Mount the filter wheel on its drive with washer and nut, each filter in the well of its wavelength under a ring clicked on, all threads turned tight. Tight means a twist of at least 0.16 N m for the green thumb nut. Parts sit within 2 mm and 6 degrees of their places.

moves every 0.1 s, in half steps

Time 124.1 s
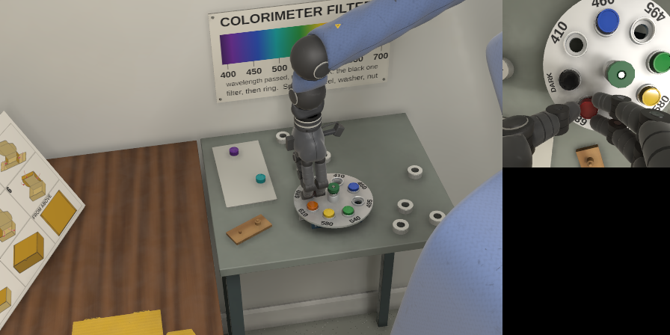C540 R516790577500600499526499404012t500481677i515516678m485516678e614664601

hold
R500500497
hold
Rt500506498i500495498m500496499
R500500497501498499500t500502500i500498500m500499500
Rt500499500i500501500m500501500
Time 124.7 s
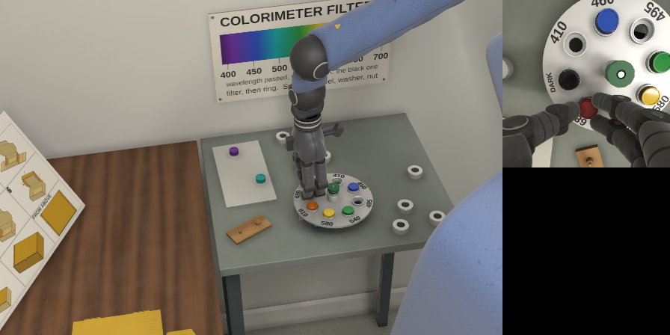C540 R516790577500600500527500404013t500481677i515516678m485516678e614664601

Rt500498500i500503500m500502500
Rt500497499i500504500m500504500
Ri500504500m500504500
R499498499m500504500
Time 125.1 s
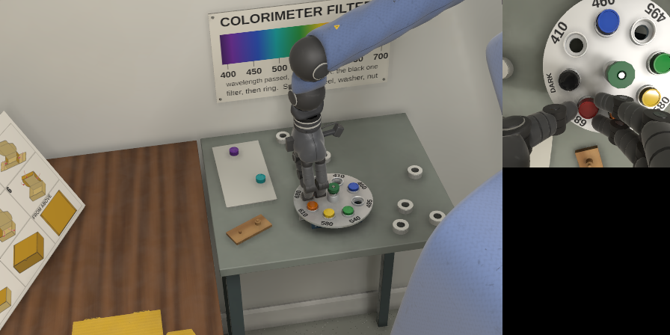C540 R516791577501600500527500404019t500477677i515519678m485519678e614664601

R497484497i500502500m500502500
R497470500e507482496
R485472517e497484494
R469482537500498500500e485494495
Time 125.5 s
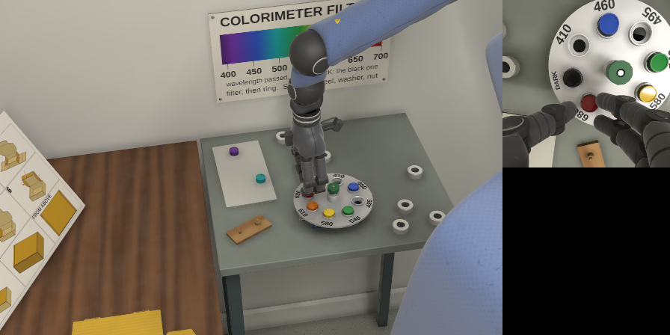C540 R515787579500600500527500404022t500477676i515521678m485521678e614661600

R446494562500496500500m500501500e466506496
R431500581500494500500e453510494
R425504592501494501500e442514491
R425506595501494501500e434516488
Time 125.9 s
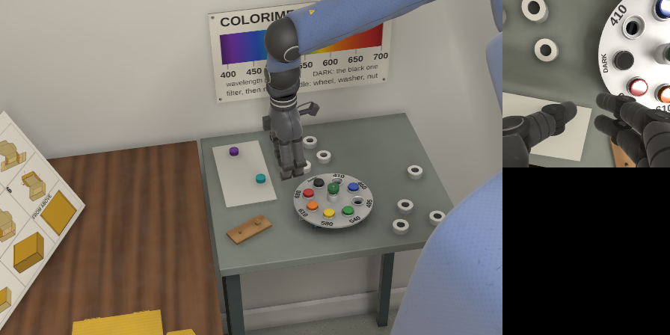C540 R502787595500600499531499405022t500477676i515521678m485521678e604663599

R425508595503494500500
R424514594503494500500
R424518594503492503500
R425522592503492503500
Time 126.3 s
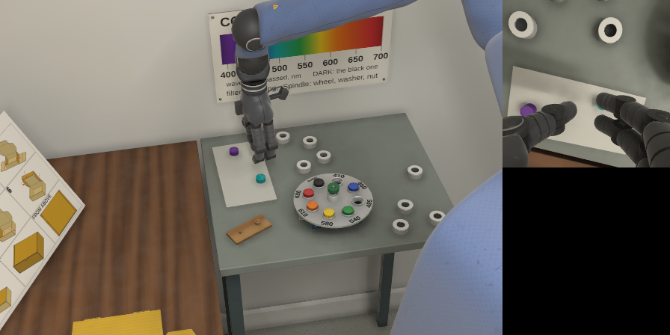C540 R486790615501600499535499406022t500477676i515521678m485521678e588668595

R429524588504494502500
R435524577504496502500e403544467
R452524557503496500500
R471518536
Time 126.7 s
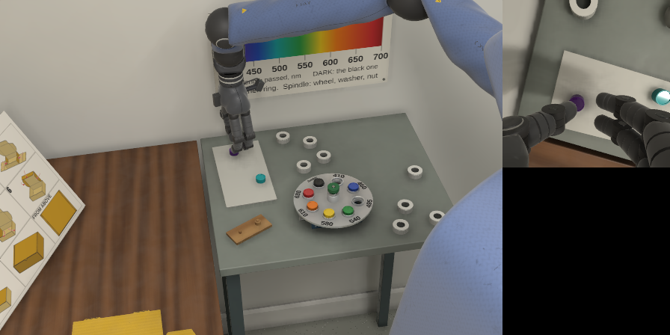C540 R473795632501600499539498408022t500477676i515521678m485521678e570675589

R487510515504498502500
R496502504
hold
hold
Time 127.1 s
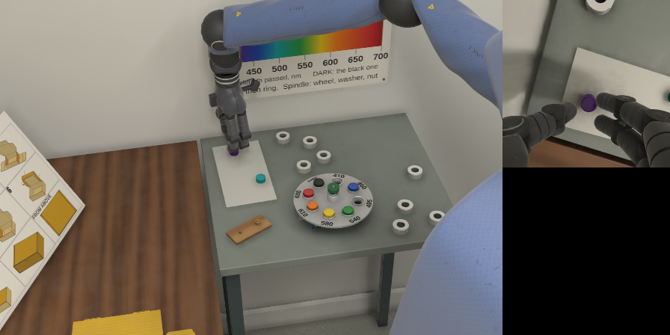C540 R472797634500600500540500408022t500477676i515521678m485521678e568677588

hold
R500510497
R500520497
R500526497
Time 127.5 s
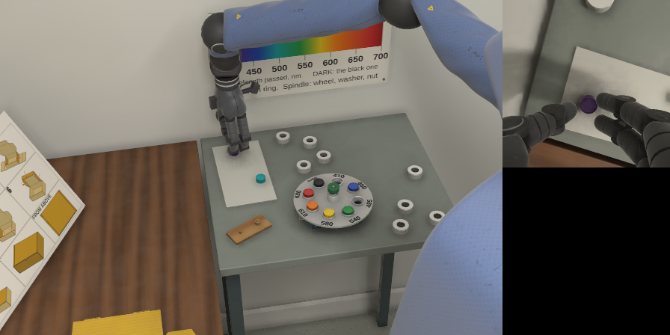C540 R472799634500600500540500408022t500477676i515521678m485521678e568679588

R500520497
R500512497
hold
R500500497
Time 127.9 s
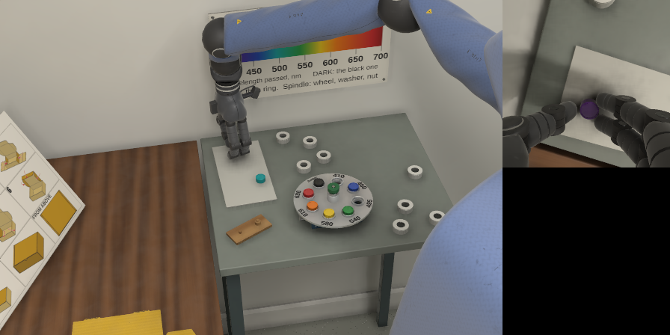C540 R472802634500600500540500408022t500477676i515521678m485521678e568681588

hold
Rt500503500i500497500m500497500
Rt500504500i500496500m500496500
hold
Rt500505500i500496500m500496500
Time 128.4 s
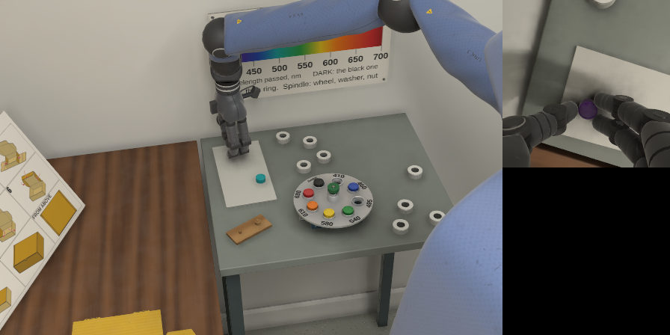C540 R472802634500600501540501408017t500479677i515518678m485518678e568681589

Rt500505500i500496500m500496500
Rt500501499i500495500m500496500
Rt500503499i500499500m500499500
Rt500506498i500498499m500498499
Rt500510497i500496498m500497498
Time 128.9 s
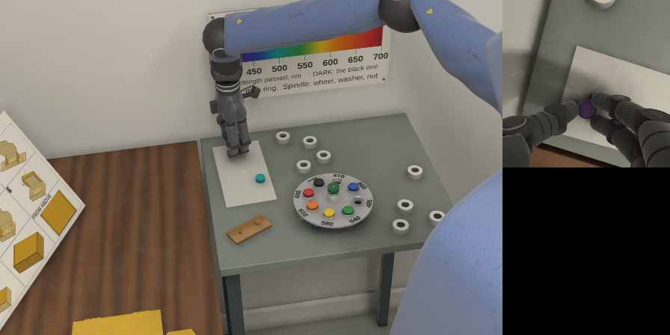C540 R472802634500600501540501408015t500479677i515516678m485516678e568681589

Rm500496498
R500498494t500509497i500494498
R500486494m500495499
R504474493
